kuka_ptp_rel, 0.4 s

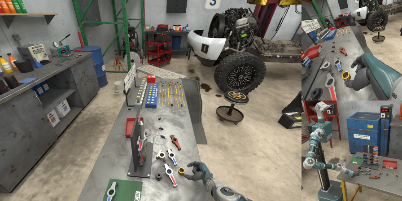R joints 23 64 -65 107 -23 -28 152, 510 -189 848, 40 65 -64, 86 -51 1, 26, tips 15 18 125, 14 75 125, 7 43 74, -10 40 66, -22 39 59. Torso joints 766. Base. Camera 141 -5 1508, 84 0 -55, 0 -100 0

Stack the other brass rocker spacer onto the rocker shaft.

PTP_REL {A1 0.24, A2 -4.15, A3 -0.21, A4 -3.46, A5 -0.54, A6 -0.17, A7 -1.16}
GRIP(26.2)
